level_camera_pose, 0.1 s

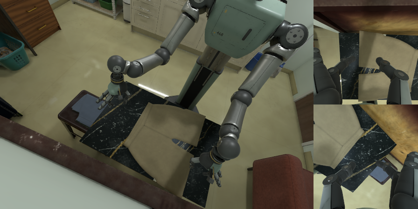R -108 678 391, -1 97 -24, -93 -10 -35, 50, tips 0 -34 145, 23 99 132, 0 33 147, -23 103 129. L 314 705 66, -11 97 -23, -89 1 45, 50, tips 0 35 145, 23 -103 129, 0 -33 147, -23 -103 129. Base. Camera 1709, 13 85 50, 99 -15 0
R473669348499597476407490465050t500500500i500500500m500500500r500500500 L579676266489597477411501545050t500500500i500500500m500500500r500500500 B500500500

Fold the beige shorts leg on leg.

R477668341497597474402491480050i500505496 L577674263488596475410501544050
